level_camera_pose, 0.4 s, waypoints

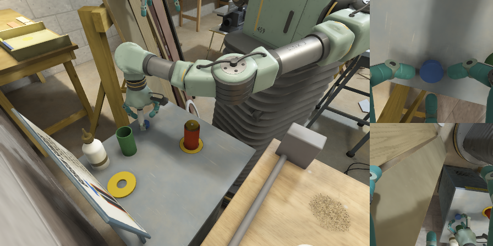R -107 217 863, 0 100 0, 48 0 -88, 142, tips 0 -82 147, 71 41 147, -71 41 147. L -143 488 501, 0 100 0, 15 0 -99, 48, tips 0 32 133, 28 -16 133, -27 -16 132. Base. Camera 523, 1 71 71, 100 -1 0
R473554466500600500548500412142t500500500i500500500m500500500 L464622375500600500515500401048t500500500i500500500m500500500 B500500500

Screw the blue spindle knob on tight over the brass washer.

L464628375500600500515500401048i501500501
